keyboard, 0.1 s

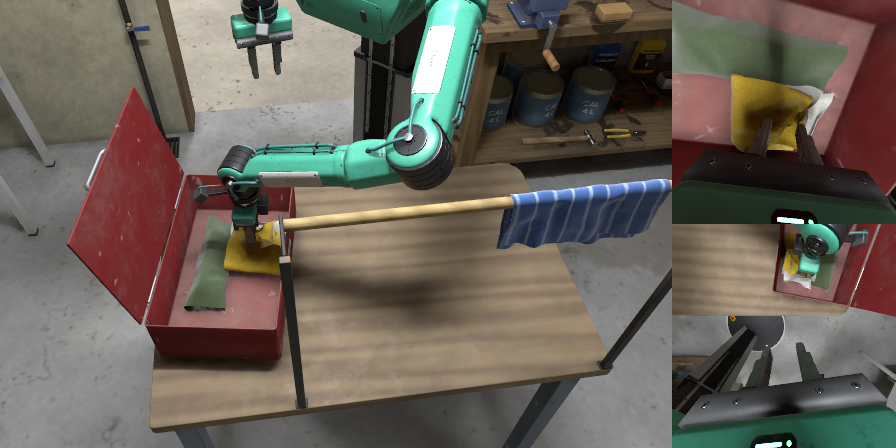R -146 726 1021, -1 100 0, -95 -1 -31, 35. L -192 1027 839, 0 100 6, 4 -6 100, 35. Base. Camera 1091, 0 77 64, 100 0 0

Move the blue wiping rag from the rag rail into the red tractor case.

L> w2 z11
